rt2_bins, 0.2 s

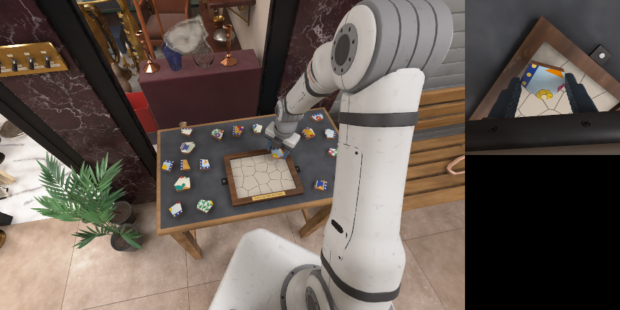R 475 233 62, 2 0 -100, -17 -98 0, 55. Base. Head 26 57. Camera -14 182 739, 49 24 -84, 44 -90 0

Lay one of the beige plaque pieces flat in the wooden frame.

0 121 138 125 128 128 110 141 128 128 128 128 128
